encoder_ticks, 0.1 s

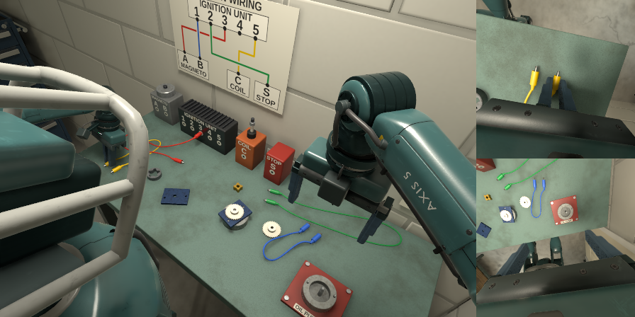R joints 152 45 -119 106 -46 98 -127, 360 -210 286, 0 0 -100, 0 -100 0, 110. L joints 104 84 -109 106 94 -98 -161, 334 447 14, -25 1 -97, 5 100 0, 13. Torso joints 326. Base. Camera 56 -249 665, 58 42 -70, 61 -80 3
3772,2561,696,3251,1520,3160,599,110,3229,3005,803,3254,3121,936,212,13,326,0,0,2048

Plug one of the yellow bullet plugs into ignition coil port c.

3772,2561,696,3251,1520,3160,599,110,3229,3005,803,3254,3121,935,211,0,326,0,0,2048
